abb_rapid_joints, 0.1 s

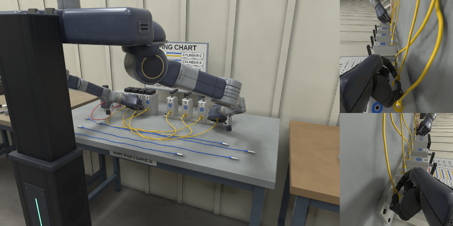R joints 39 68 -101 31 -22 46 21, 702 -287 887, 77 3 -64, -4 100 1, 2, tips 18 34 106, 18 57 108, 6 45 63, -10 43 56, -22 41 51. L joints 35 65 -103 36 -8 42 18, 701 194 888, 76 -16 -62, 3 98 -21, 2, tips 18 -34 106, 20 -57 107, 6 -45 63, -10 -43 56, -22 -41 51. Torso joints 646. Base. Camera -538 -563 1366, 86 39 -33, 41 -91 0
T_ROB_R: MoveAbsJ [39.3,67.8,-101.4,31.3,-22.2,46.0,21.1], vmax, fine, tool0;
T_ROB_R: g_MoveTo 1.9;
T_ROB_R: Set_thumb [17.9,34.0,106.4];
T_ROB_R: Set_index [18.5,57.1,107.8];
T_ROB_R: Set_middle [6.3,44.8,63.0];
T_ROB_R: Set_ring [-9.9,42.8,55.9];
T_ROB_R: Set_little [-21.9,41.4,50.7];
T_ROB_L: MoveAbsJ [35.2,64.7,-102.8,36.0,-8.2,41.6,18.4], vmax, fine, tool0;
T_ROB_L: g_MoveTo 1.9;
T_ROB_L: Set_thumb [18.3,-33.8,106.4];
T_ROB_L: Set_index [19.8,-56.8,107.5];
T_ROB_L: Set_middle [6.2,-44.7,62.8];
T_ROB_L: Set_ring [-9.9,-43.3,56.3];
T_ROB_L: Set_little [-21.9,-41.4,51.1];
Set_torso [645.6];
Set_base [0.0,0.0,0.0];

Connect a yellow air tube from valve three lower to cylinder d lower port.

T_ROB_R: MoveAbsJ [38.8,67.8,-101.2,30.3,-22.0,46.2,21.0], vmax, fine, tool0;
T_ROB_R: g_MoveTo 2.5;
T_ROB_R: Set_thumb [17.5,32.6,106.4];
T_ROB_R: Set_index [21.1,58.1,107.8];
T_ROB_R: Set_middle [6.3,45.5,63.5];
T_ROB_R: Set_ring [-10.2,43.2,56.1];
T_ROB_R: Set_little [-21.3,41.4,51.3];
T_ROB_L: MoveAbsJ [34.7,64.8,-102.6,35.0,-8.1,41.9,18.4], vmax, fine, tool0;
T_ROB_L: g_MoveTo 3.1;
T_ROB_L: Set_thumb [17.8,-31.8,106.4];
T_ROB_L: Set_index [19.2,-58.3,107.5];
T_ROB_L: Set_middle [6.2,-44.7,63.4];
T_ROB_L: Set_ring [-10.2,-43.1,56.3];
T_ROB_L: Set_little [-21.6,-41.4,51.0];
Set_base [0.1,0.0,0.0];
